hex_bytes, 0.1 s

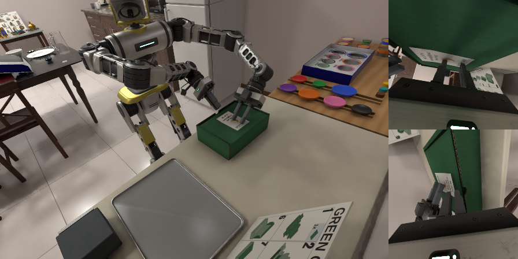R 49 494 740, 54 59 -61, -39 81 44, 8. L 128 509 654, -53 69 -50, 67 -3 -74, 30. Base. Camera 604, -6 64 77, 99 10 0

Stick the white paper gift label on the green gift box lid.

8377C27BF800800800EB07B88097B7800800800B9B800800800
